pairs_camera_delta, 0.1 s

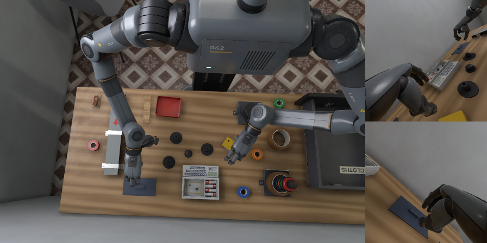R -198 243 1031, -11 57 81, -4 81 -58, 22, tips 17 28 123, 25 66 125, 6 66 125, -13 41 67. L 212 137 1029, -21 51 83, 44 -71 55, 58, tips 17 -9 124, 27 -84 125, 6 -84 125, -13 -40 67. Base. Camera 1129, 0 -22 -97

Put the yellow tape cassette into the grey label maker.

R: position x=+0 y=+0 z=+0 thumb thumb_x=+0 thumb_y=+0 thumb_z=+0 index index_x=+0 index_y=+1 index_z=+0 middle middle_x=+0 middle_y=+0 middle_z=+0 ring ring_x=+0 ring_y=+0 ring_z=-1 | L: position x=+36 y=-29 z=+17 rotation rx=+4.1 ry=+6.2 rz=+4.2 grip=-1 thumb thumb_x=+0 thumb_y=+0 thumb_z=+0 index index_x=+0 index_y=+1 index_z=+0 middle middle_x=+0 middle_y=+0 middle_z=+0 ring ring_x=+0 ring_y=+0 ring_z=-1 | base forward=+0 left=+0 turn_left=+0.0
